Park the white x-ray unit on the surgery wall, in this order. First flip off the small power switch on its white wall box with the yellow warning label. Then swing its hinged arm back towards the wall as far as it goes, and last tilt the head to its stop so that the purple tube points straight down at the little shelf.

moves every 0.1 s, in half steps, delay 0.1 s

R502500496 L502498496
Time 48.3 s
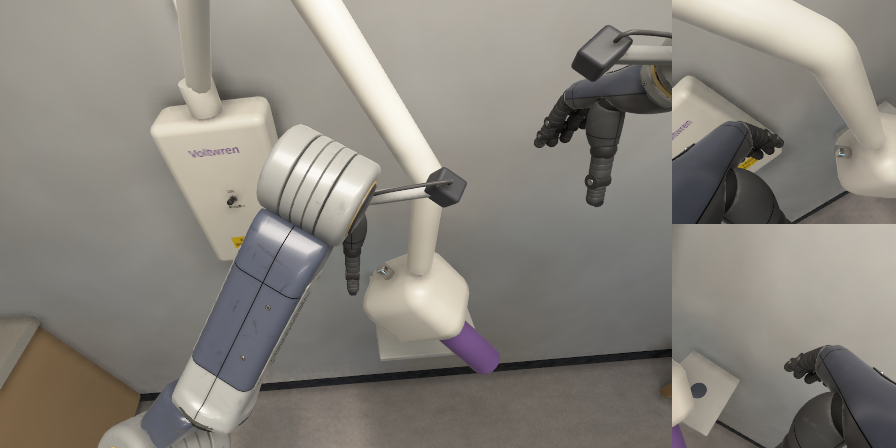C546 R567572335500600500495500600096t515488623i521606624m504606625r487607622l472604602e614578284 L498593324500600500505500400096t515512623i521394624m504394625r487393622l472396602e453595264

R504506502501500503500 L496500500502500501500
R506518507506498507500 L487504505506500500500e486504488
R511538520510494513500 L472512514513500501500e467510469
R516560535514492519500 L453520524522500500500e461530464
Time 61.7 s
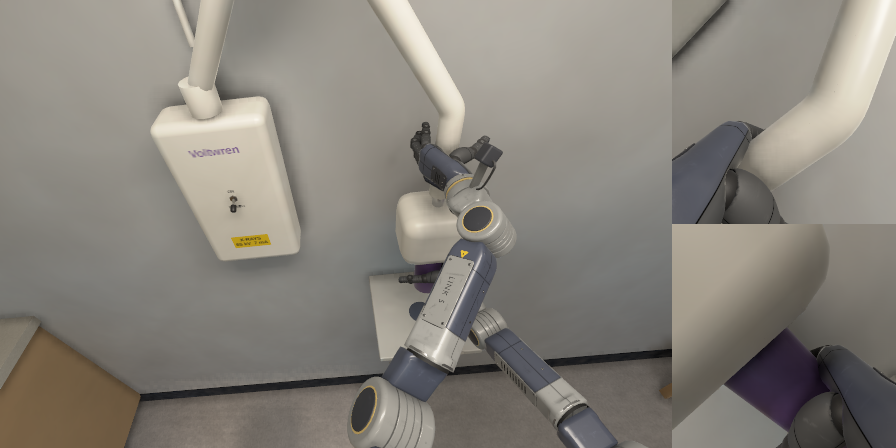C546 R534683385415519550551502586096t515487623i521607624m504606625r487607622l472604603e590662266 L549596393550501586586500450096t516508623i521394624m504394625r487393622l472396602e507634281

Ri500494502l500501499
Rt500501500
Lt499500500
Rl499502499
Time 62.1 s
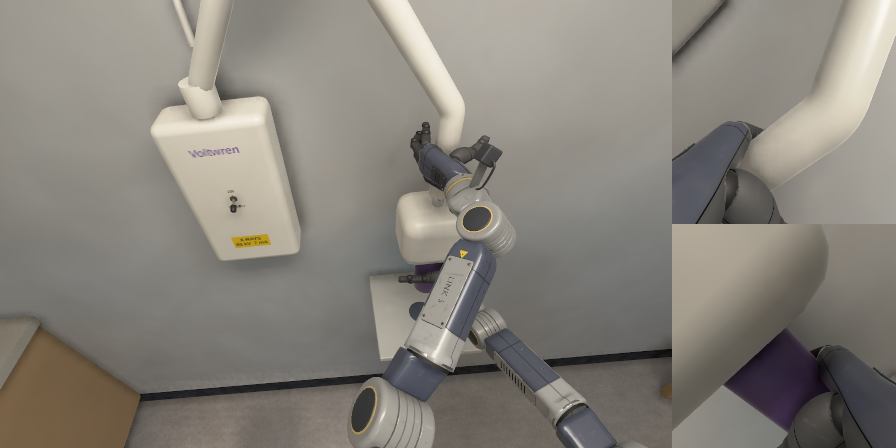C546 R534683385415519550551502586096t515487623i521606624m504606625r487607622l473603603e590661266 L549596393551501586586500449096t516508623i521394624m504394625r487393622l472396602e507634281

R468500498i500495502
Rl499503498
hold
R476500496t500501500
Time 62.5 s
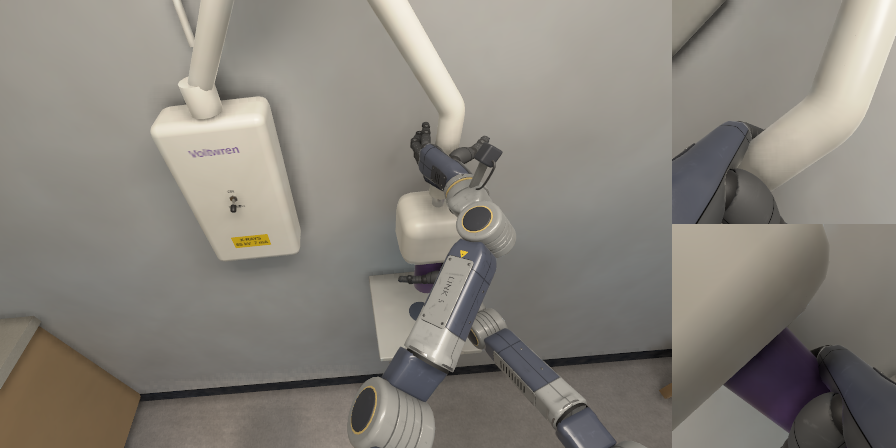C546 R534683385415519550551502586096t515488623i521605624m504606625r487607622l472605602e589661266 L549596393551501586586500449096t516508623i521394624m504394625r487393622l472396602e507634281

R485498494 L508500506
R506496490 L503500497
R529490482 L495500485
R555484471t500499500i499497501l499502499 L479500461
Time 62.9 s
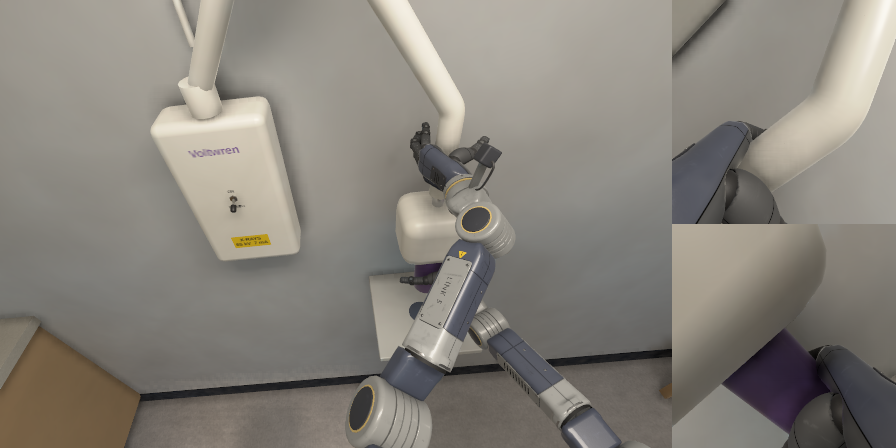C546 R535684384415521548549501587096t515489623i521604625m504606625r487607622l472604603e593663265 L549596393551501586586500449096t516508623i521394624m504394625r487393622l472396602e507634281

R575476460l499501499 L467496434e463540485
R579478451i500503499 L462494415t500503500e454548476
R578482448i500504499 L455496410t500504500e456550471
R576488447l501499501 L453500411e457550467
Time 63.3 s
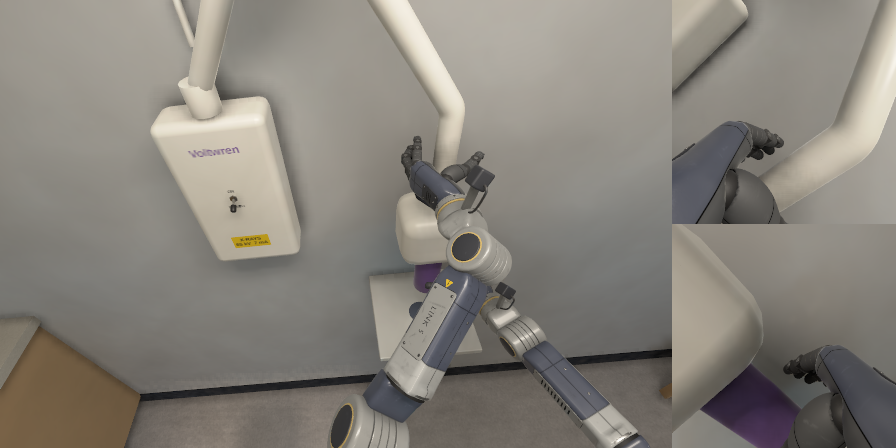C546 R551680376416521550551500586096t515488623i521603625m504606625r487607622l471604602e609672257 L542596379551500586586500449096t515510623i521394624m504394625r487393622l472396602e500643277

R573494450l501498501 L451502410t500502500e460546466
R568500452l501499501 L454502414e465544464
R563502453l500501500 L460502418e473538465
R548504462 L471500434e481528473
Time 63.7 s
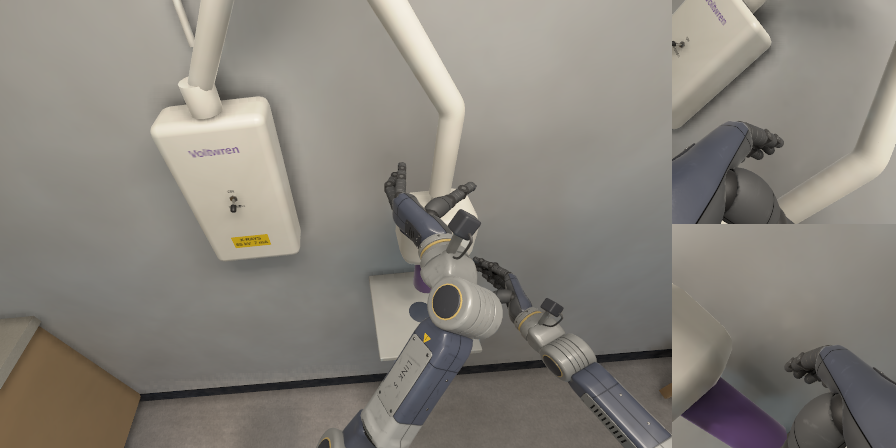C546 R567678365416521550551500586096t515488623i521606624m504606625r487607622l472604603e626675247 L533596360550500586586500450096t515513623i521394624m504394625r487393622l472396602e491654270

R532504474 L482500454e488516482
R516502487 L490500476
hold
hold
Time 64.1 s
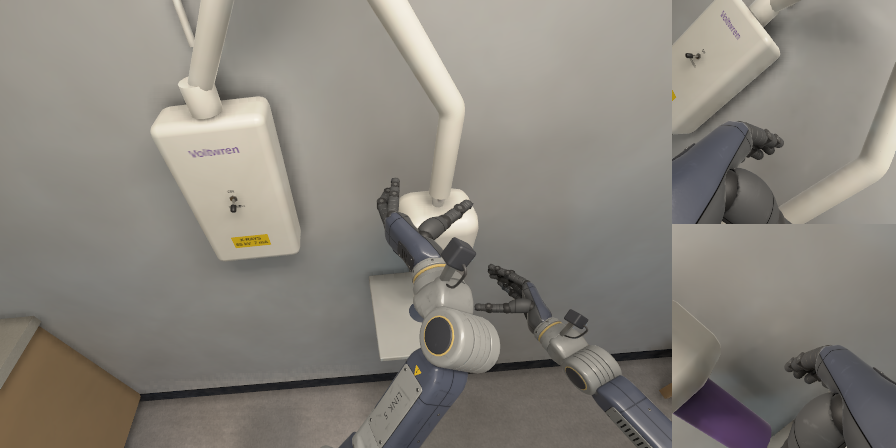C546 R573679361416520550551500586096t515488623i521606624m504606625r487607622l473603603e633675241 L530596352550500586586500450096t515512623i521394624m504394625r487393622l472396602e489658265

L499500497
hold
hold
hold
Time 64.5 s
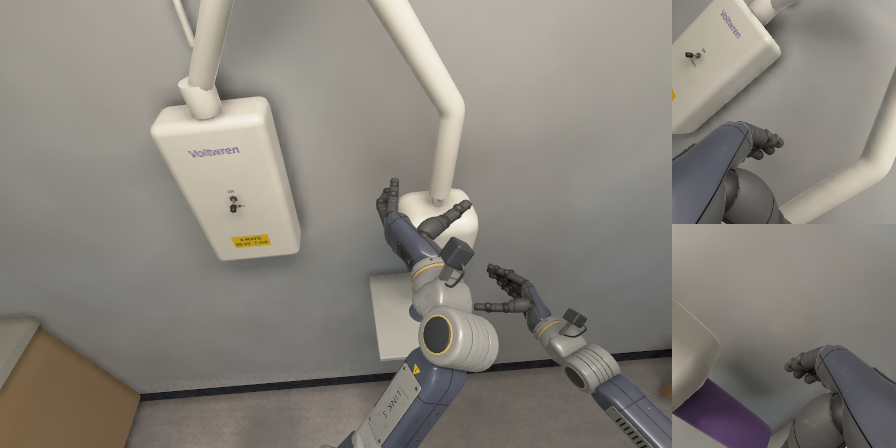C546 R572679361416521550551500586096t515488623i521606624m504606625r487607622l473603603e634675242 L530597353550500586586500450096t515512623i521394624m504394625r487393622l472396602e489658265

R500498496 L499496493
hold
hold
hold
hold
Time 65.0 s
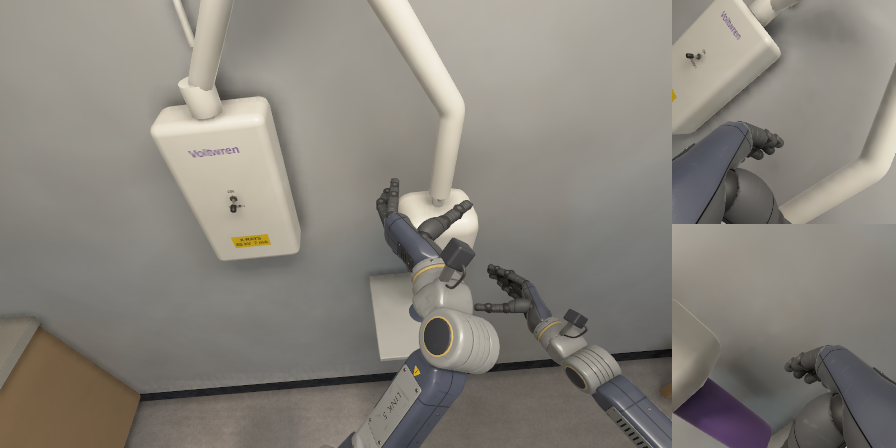C546 R572679361416521550551500586096t515488623i521606624m504606625r487607622l473603603e634675241 L529596352550500586586500450096t515512623i521394624m504394625r487393622l472396602e489658265

R500498496
hold
hold
hold
hold
